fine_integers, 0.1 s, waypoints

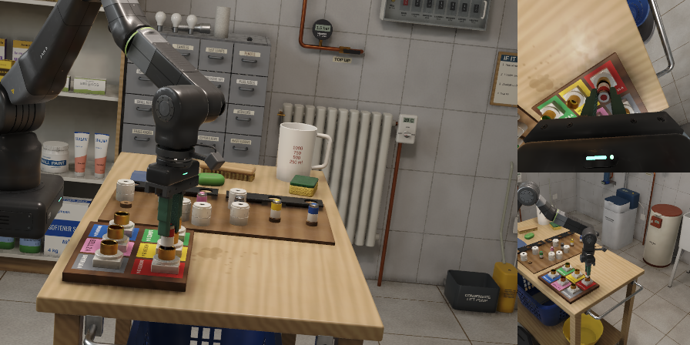R 454 -451 951, 0 0 -100, -48 -88 0, 22. Base. Camera 502 -1957 1447, 7 97 -24, 99 -4 10
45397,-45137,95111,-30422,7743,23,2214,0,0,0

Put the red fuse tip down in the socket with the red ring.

45386,-45188,94911,-30443,7676,-7,0,-33,-7,0
